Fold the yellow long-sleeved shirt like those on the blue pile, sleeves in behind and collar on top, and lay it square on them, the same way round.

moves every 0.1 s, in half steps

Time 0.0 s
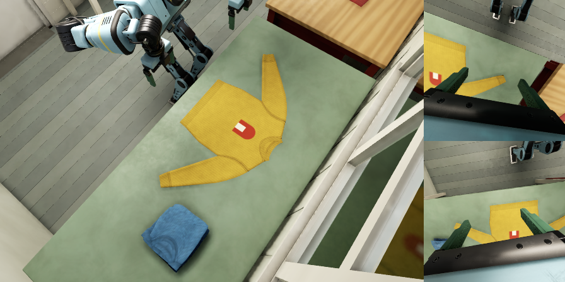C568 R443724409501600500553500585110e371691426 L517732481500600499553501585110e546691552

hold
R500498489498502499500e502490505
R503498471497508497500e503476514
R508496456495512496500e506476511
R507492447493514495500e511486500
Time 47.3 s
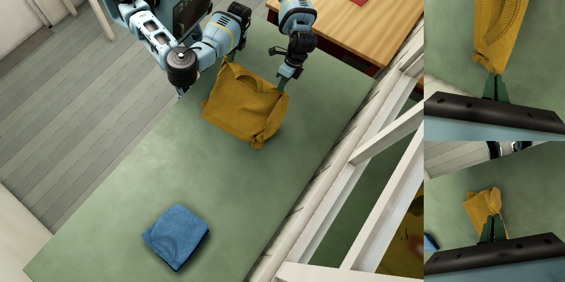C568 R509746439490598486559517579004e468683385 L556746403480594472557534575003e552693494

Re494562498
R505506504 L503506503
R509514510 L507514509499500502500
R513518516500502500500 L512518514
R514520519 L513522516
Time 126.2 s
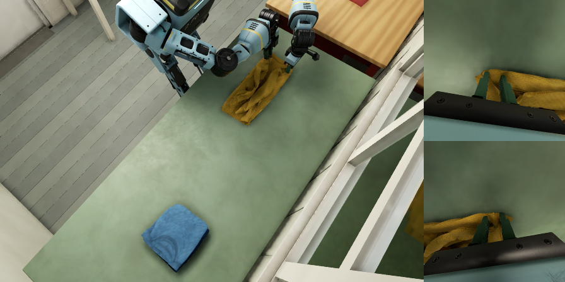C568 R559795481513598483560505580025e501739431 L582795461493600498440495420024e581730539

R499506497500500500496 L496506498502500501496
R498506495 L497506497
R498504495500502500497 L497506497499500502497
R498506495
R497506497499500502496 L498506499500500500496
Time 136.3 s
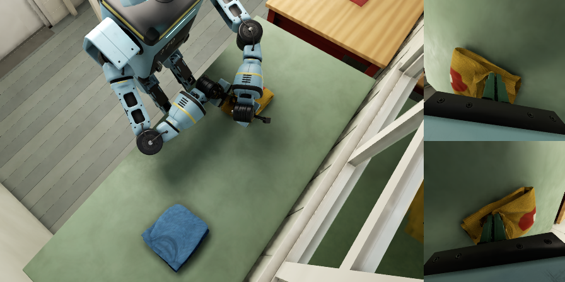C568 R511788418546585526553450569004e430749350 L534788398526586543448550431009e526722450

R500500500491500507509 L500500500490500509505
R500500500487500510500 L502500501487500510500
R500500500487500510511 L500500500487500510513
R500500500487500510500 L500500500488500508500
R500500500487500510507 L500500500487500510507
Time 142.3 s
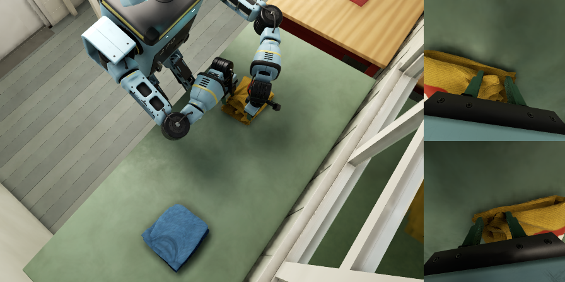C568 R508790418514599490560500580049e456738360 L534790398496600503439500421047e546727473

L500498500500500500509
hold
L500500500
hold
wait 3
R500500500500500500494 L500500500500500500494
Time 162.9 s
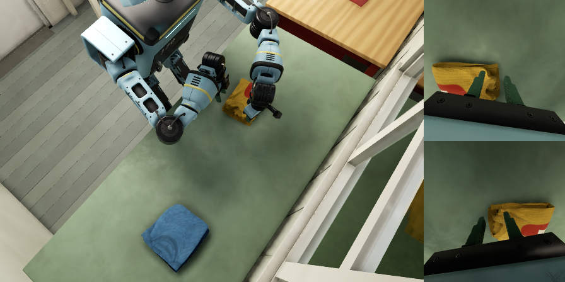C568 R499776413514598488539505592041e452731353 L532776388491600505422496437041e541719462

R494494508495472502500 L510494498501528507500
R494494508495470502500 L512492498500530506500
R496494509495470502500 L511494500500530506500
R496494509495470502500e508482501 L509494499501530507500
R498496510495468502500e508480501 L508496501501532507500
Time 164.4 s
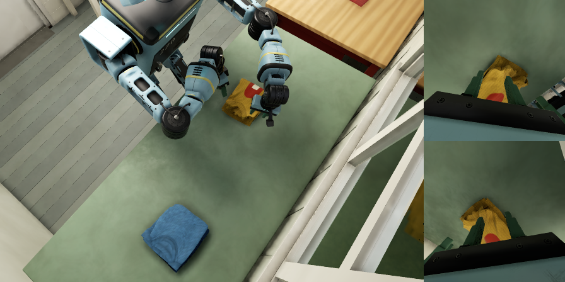C568 R500775419519597485452522585046e459721356 L537774391481597514405478523046e539718460

R509504504492472503500 L502506510497530507500
R509506504493472501500 L500506511495528507500
R509508504493472501500 L500506511496528505500
R509506504495474502500e509486504 L500508511498526506500
R509506504495476502500 L500508511498524506500
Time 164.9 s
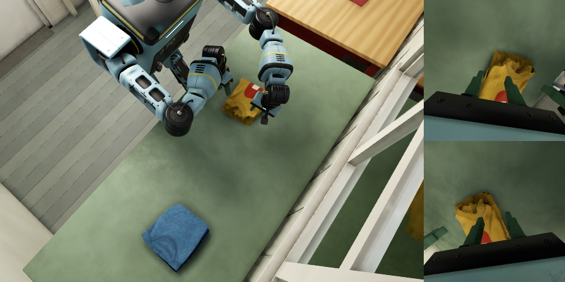C568 R503776420520597484431526568046e461718358 L537776394479597516416474548046e540719462

R510506502495478502500 L499508513498524506500
R509506504496480500500 L498506510496520505500
R504504502498488499500 L498504506498512504500
R502502501498496499500
R501500498 L500500500500500500500
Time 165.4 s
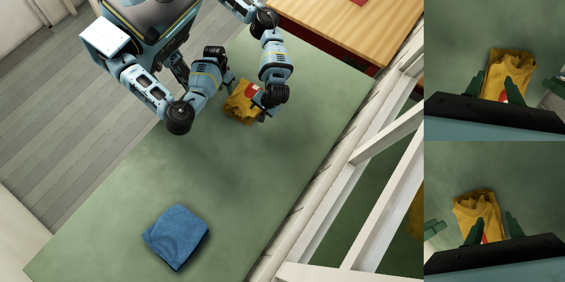C568 R505777420522596483423528558046e463717359 L537777396478596517423473558046e541720463

R500500500500500500500
R500500500
hold
R506508502 L504508506
R512516507 L507516514500500500497
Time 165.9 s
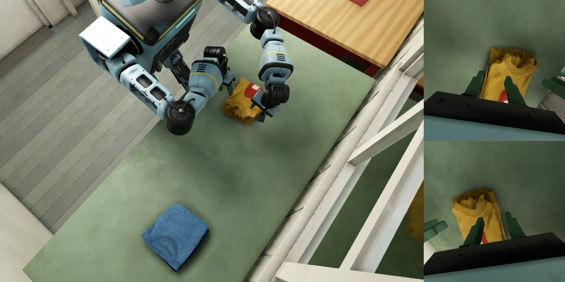C568 R505779421522596483423528558046e463718359 L538779397479596517423473558046e542720464

R517520511 L509520519
R517518511 L509518519
R516518509 L508518516
R515518506 L508518516
R509518504 L506518511
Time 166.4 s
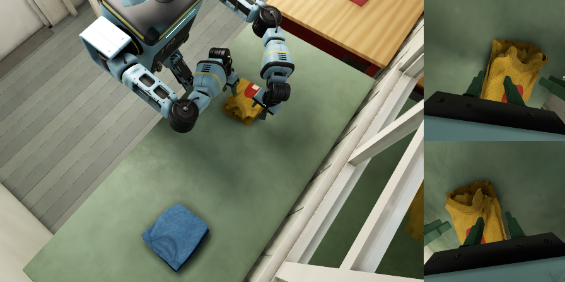C568 R510784423522596483423528558046e465721362 L540784401479596517423473558043e545723468

R503518503 L502518505
R502518501 L499518502
R502518501 L499518502
R502518501 L499518502499500502500
R502518501 L501518503
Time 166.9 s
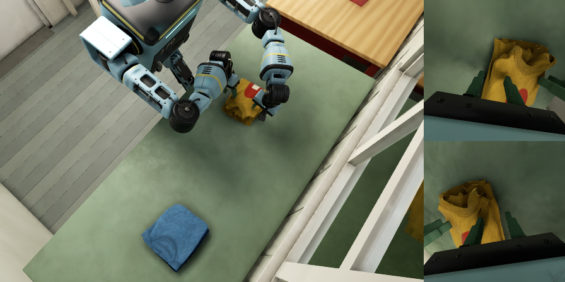C568 R510788423522596483423528558046e465724363 L540788402478596517423473558043e544726469

R502516501 L501516503
R502516501 L499516502
R502510501502500501500 L500510500
hold
R500500500
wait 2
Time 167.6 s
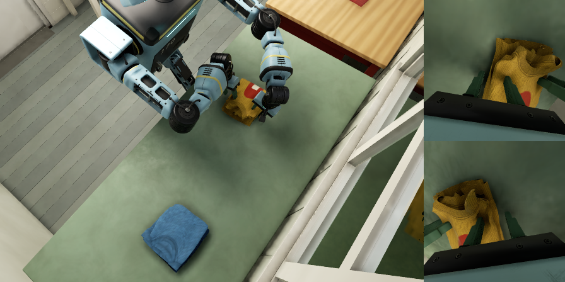C568 R511791423522596484423527558046e465726364 L540791402478596516423472558044e544727469

L500502500
R500502500 L499504502
R500504500 L497506501
R501506498 L499506502
L499506502
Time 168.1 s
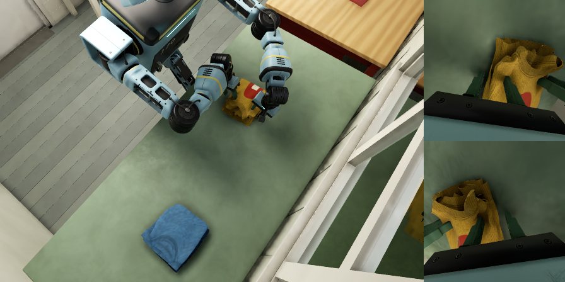C568 R511792423522596484423527558046e465726364 L540792403478596516423472558044e544728469

R501504498 L500506500
R502506501 L498506499
L497506501
R500504500 L499506502
L499506502
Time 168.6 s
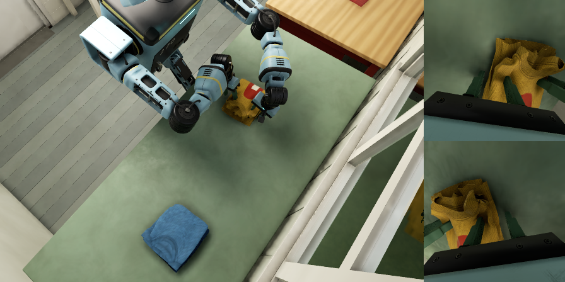C568 R511793423522596484423527558046e465727364 L539794403478596516423473558043e544729469

R501504498
hold
hold
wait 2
R503504499 L499508502
hold
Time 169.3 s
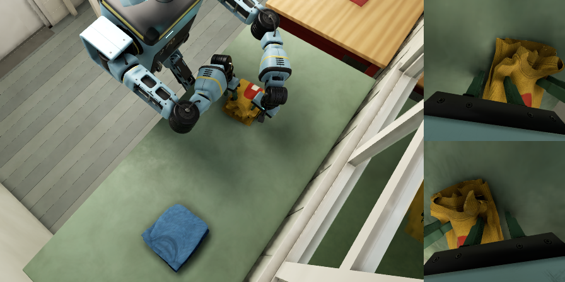C568 R511794423522596484423527558046e465727364 L539794403478596516423473558043e544729470

R500504500500500500496 L499508502502500501497
R501504498
R503506497500500500496 L497508503502500501495
R503506497 L496506505
R503506497500500500496 L494506504502500501496
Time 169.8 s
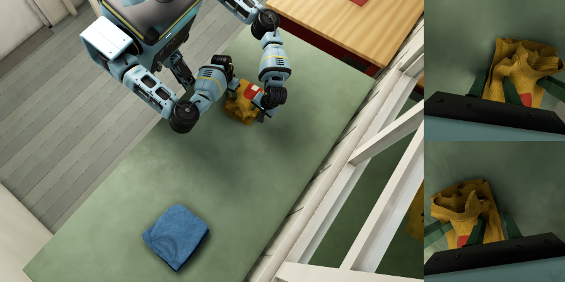C568 R512794423522596483423528558036e465727364 L539794403479596516423473558034e544729470

L494506504
R503504497502500501495 L496506505501500503496
R506506496 L496508505
R503506497500500500496 L497506503500500500496
R503506497 L496508505
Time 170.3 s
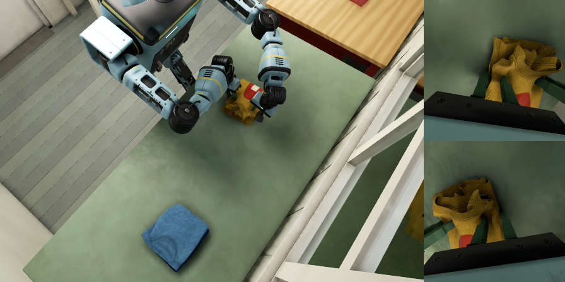C568 R513794422523596483424528558028e465727364 L538794403478596516423473558027e544729471

R503506499501500503496 L497506503502502501496
R503506497 L497508503
R503508497501500503496 L497508503500500500496
R503508497
R503508497502500501495 L498508504500500500496
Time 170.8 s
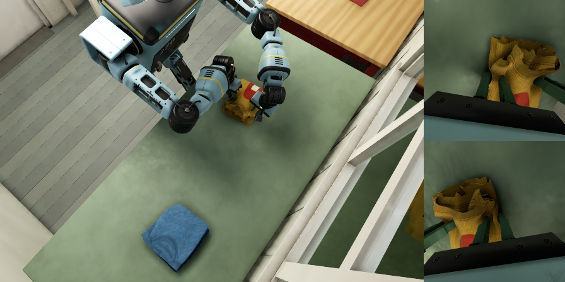C568 R513794422522596483423528558018e465727364 L538794404478596516424473558018e544729471

L497508503
R503508497500500500495 L497508503500500500495
R503506497
R503508497501500503495 L498510504500500500495
R504508495 L497508503
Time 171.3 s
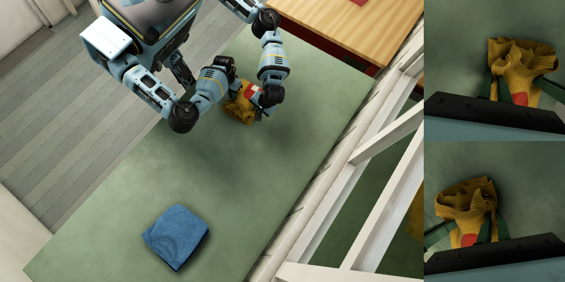C568 R514794421522596484423527558013e465727364 L537794405478596516424473559013e545729472

R504506495500500500494 L497508503500498500493
R504506495500500500494 L497510503500500500494
R504508495 L499510502500500500500
L499510502502500501495
R502506494 L499508502500500500495
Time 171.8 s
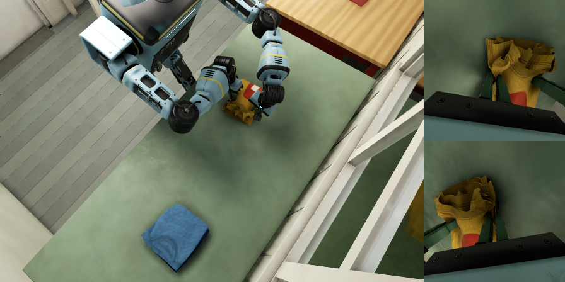C568 R515793421522596484423528558008e465727364 L536794405478596517424472558008e545729472

hold
hold
hold
hold
R501506498
L500508500
hold
R502506496
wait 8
R501502498 L499502502
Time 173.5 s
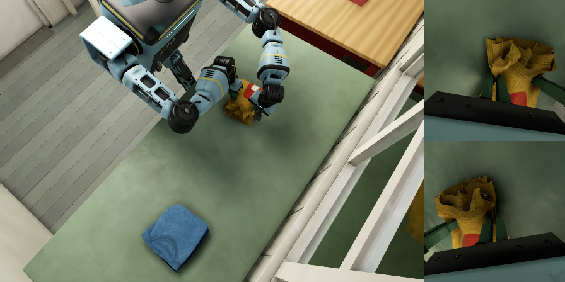C568 R515793421522596484423528558008e465726364 L537793405478596516423473558008e545729472

R503496499 L499498502
R503490499 L501492503
R503486499 L501486503
R502482501 L502482501
R501480503 L502480501
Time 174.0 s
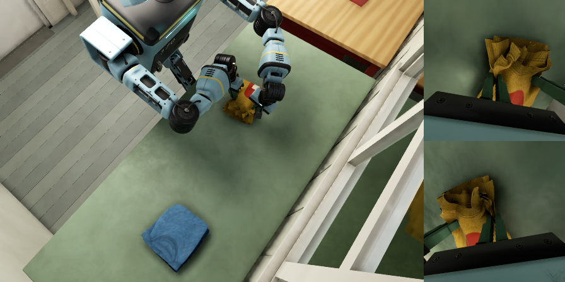C568 R515789421522596484423527558006e465725363 L537790405478596516423473558007e546728473

R501478503 L502478501
R504478502 L501478503
R504478502 L501478503502500501500
R501480503 L501480503
R501482503 L502482501
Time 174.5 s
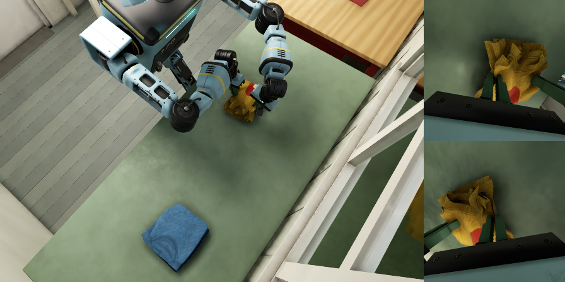C568 R516783421522596484423527558006e466722363 L537784406478596517424472558007e548725474

R502482501 L502482501
R502484501 L500484500
R499488502 L499488502
R499494502
L500498500
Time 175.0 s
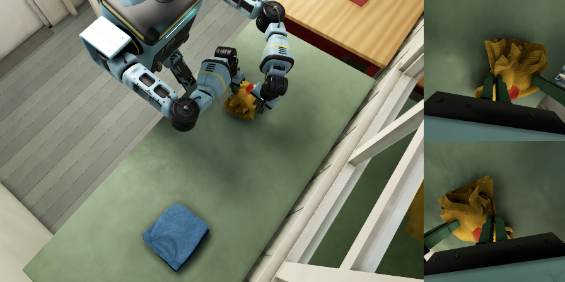C568 R516780422522596484423527558006e466720363 L537781406478596517423472558007e548723474

hold
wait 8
R500498500 L500498500
R500492500 L500492500
R500482500 L500482500
R500476500 L502476501
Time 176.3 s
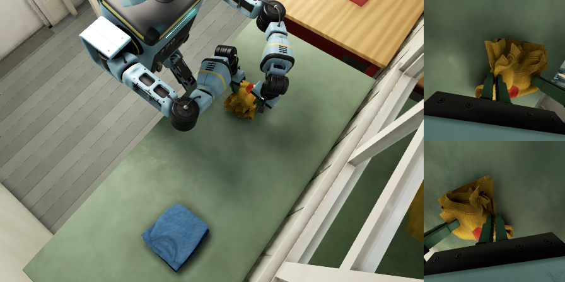C568 R516778422522596484423527558006e466719363 L537778406478596517424472558007e549722474

R500474500 L502474501
R502472501 L501472503
R502468501 L500468500
R502464501e504474500 L500464500
R499462502 L499462502
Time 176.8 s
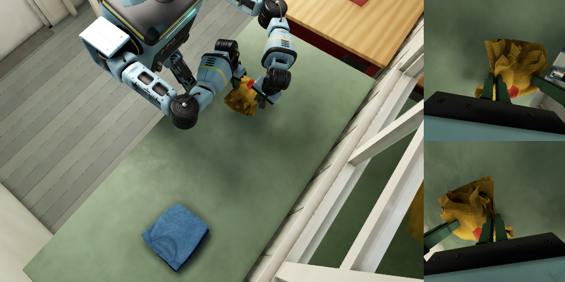C568 R516770422522596484423527558006e467714363 L537770406478596517424472558007e550718474

R501462503 L501462503
R502462501 L504460502
R500462500 L502462501
R500460500 L500460500e504468502
R501462503 L499462502e504460502
